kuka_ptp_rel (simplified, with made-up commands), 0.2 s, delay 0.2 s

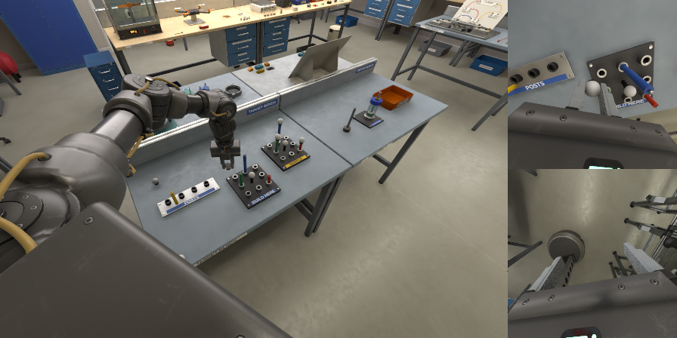R joints -24 120 15 119 -65 18 133, 390 -498 374, 0 0 -100, 0 -100 0, 110. L joints 79 42 -109 63 -63 5 -31, 574 447 116, 0 0 -100, 57 -82 0, 25. Torso joints 934. Base. Head 32 49. Camera 117 41 777, 56 35 -75, 52 -85 0

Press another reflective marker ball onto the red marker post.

R: PTP_REL {A1 0.04, A2 0.04, A3 0.02, A4 -0.02, A5 -0.03, A6 0.07, A7 0.00}
L: PTP_REL {A1 0.79, A2 -5.34, A3 0.55, A4 -2.61, A5 -1.79, A6 0.57, A7 2.69}
L: GRIP(0.5)
